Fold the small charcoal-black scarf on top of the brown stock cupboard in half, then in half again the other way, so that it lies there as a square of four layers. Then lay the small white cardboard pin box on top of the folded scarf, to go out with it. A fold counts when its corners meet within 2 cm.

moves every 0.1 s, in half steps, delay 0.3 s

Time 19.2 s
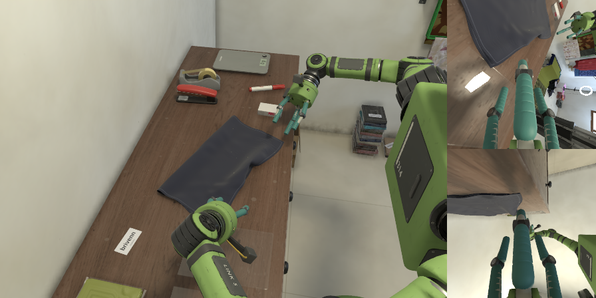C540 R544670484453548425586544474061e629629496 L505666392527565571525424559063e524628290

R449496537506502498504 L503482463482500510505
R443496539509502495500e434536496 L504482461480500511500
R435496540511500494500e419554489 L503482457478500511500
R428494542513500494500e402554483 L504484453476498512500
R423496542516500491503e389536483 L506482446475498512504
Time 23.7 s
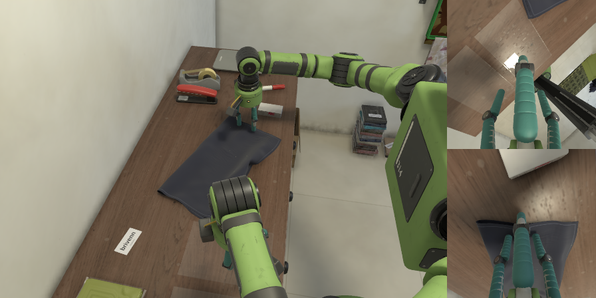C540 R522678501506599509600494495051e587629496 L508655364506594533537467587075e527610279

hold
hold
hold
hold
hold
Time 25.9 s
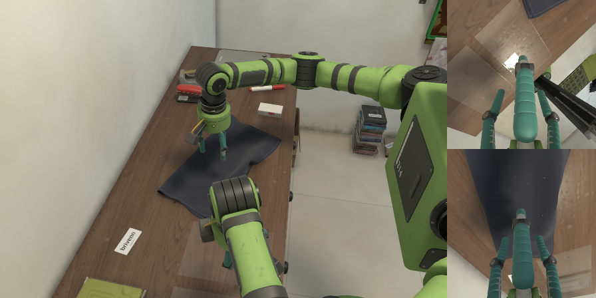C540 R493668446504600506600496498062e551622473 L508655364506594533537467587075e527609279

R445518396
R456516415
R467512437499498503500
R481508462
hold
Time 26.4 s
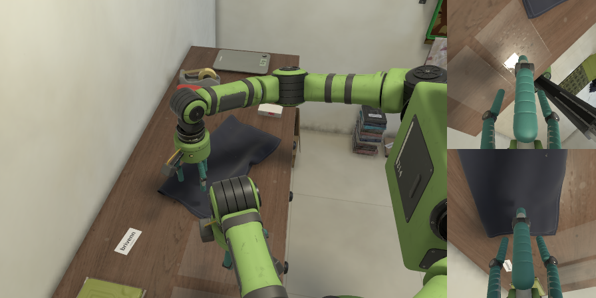C540 R481671422503600505600497499065e539622453 L508655364506594533537467587075e527609279

hold
hold
R496518501498502501503
R494536502500504500505
R492554502500506500500
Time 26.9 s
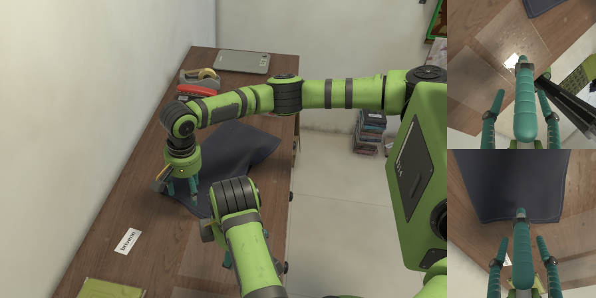C540 R478672416502600505600498499065e538622448 L508655364506594533537467587075e527609279

R492558502500506500500
R494554502
R496544501
R500534500
R501524502
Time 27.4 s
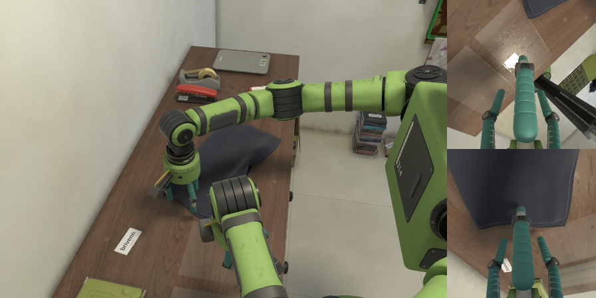C540 R477680416502600504600498496070e538625446 L508655364506594533537467587075e527609279

R503514503
R504504507500500500490
R506500511501500497500
R509500514503500497481
R509500516
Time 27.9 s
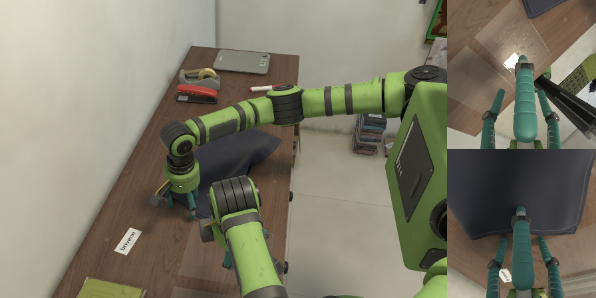C540 R477686416502600504600498496070e539628446 L508655364506594534537467587075e527609279

R509500516504502499472
R510502518505502496500
R509504520507500496490
R510506518509500495500
R510506518509500495490
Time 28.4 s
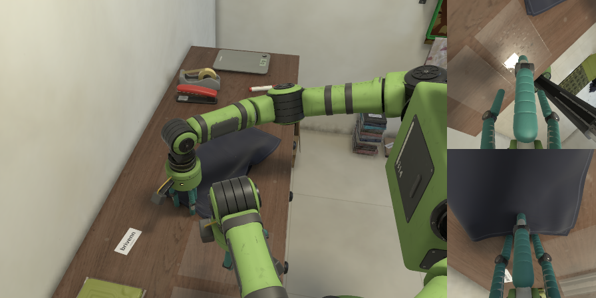C540 R478685418503600505600498496041e539628448 L508655364506594534537466587075e527609279

R510508518510500493500
R511508520510500493490
R510510518
R509510514507500496493
R506512513505500496493
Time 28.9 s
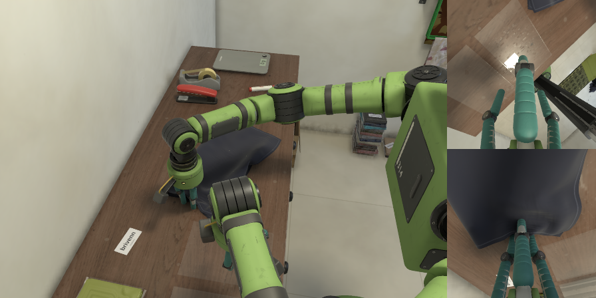C540 R480685420506599509600495495020e539627447 L508655364506594534537467587075e527609279

R506510511
hold
hold
hold
hold
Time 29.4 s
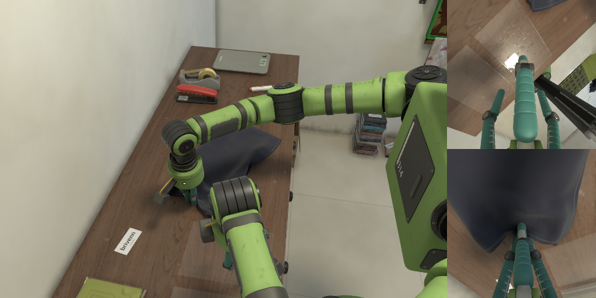C540 R481685422507599512600493495009e539627447 L508655364506594534537466587075e527609279

R503506510
R503500510
R502488508
R502472506
R500450500500500500500e497472511
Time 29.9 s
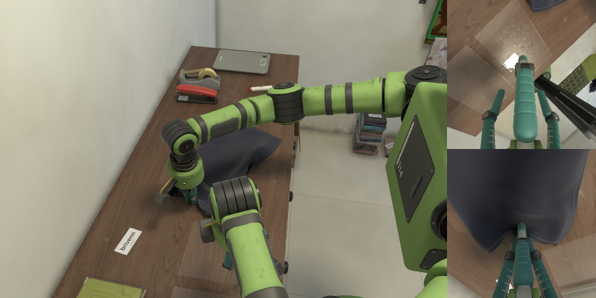C540 R481685422508599512600493495009e539627447 L508655364506594534537466587075e527609279

R499436498
R500448500
hold
R500490500
hold
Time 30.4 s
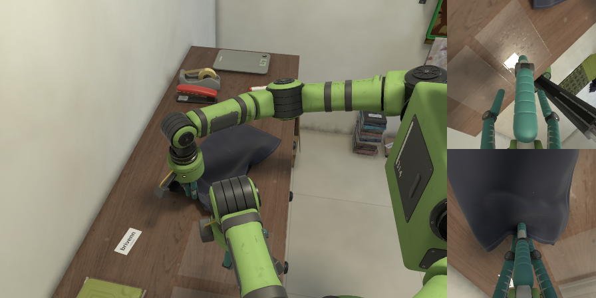C540 R481678423508599512600493495009e538623449 L508655364506594534537467587075e527609279

hold
hold
hold
R504486507491500505500
R509472516485500511500
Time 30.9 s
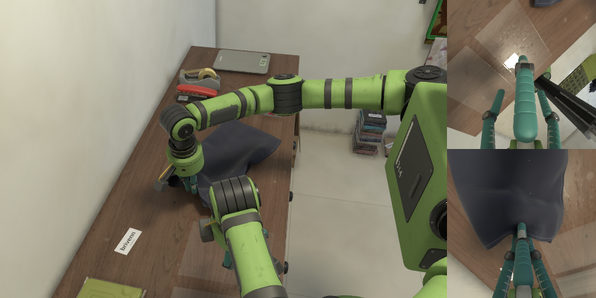C540 R481675423508599512600492495009e538622449 L508655364506594534537467587075e527609279

R515454527474500517500
R522444535467500521500
R523442539462500525500
R524442543460500526500
R527446546460500526500
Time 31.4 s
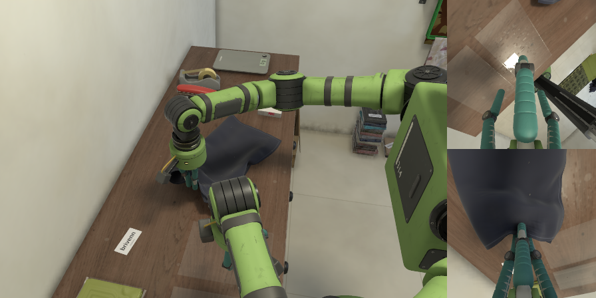C540 R482672424504600506600497496009e541622456 L508655364507594534537466587075e527609279

R532444553462500525500
R539442563462500525500
R546438576460500526500e607500591
R551440586459500524500e619496588
R556446595459500524500
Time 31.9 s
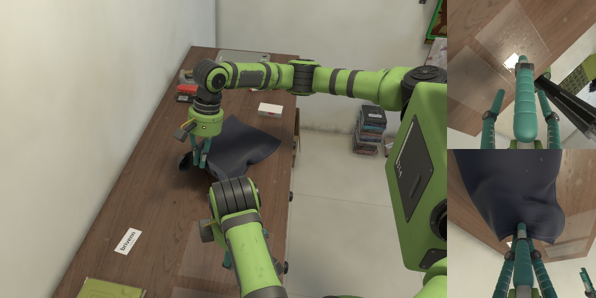C540 R488659434485596477599514494008e558625480 L508655364507594534537466587075e527609279

R560458602462500525500
R564470606462500525500
R565490609464500524500
R565508609463500522500
R564528607467500521500
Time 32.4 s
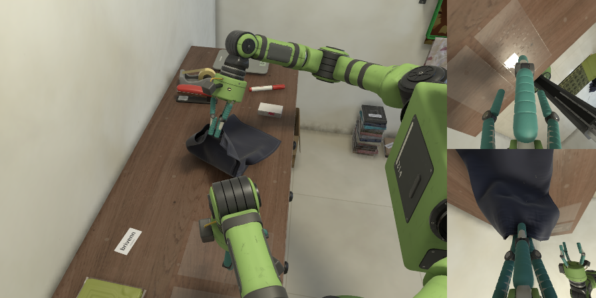C540 R498649452469582452595529488008e583624496 L508655364507594534537466587075e527609279

R561540604471500520500
R557548597474500517500
R552554588480500515500
R543556574483500512500
R537556564487500511500
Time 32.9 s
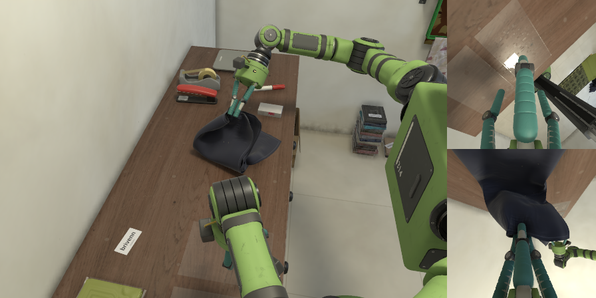C540 R510651472459565436591538481007e602622501 L508655364507594534537466587075e527609279

R532558555488500508500
R531560551489500506500
R529564545489500506500
R527566544491500505500
R522564535493500504500
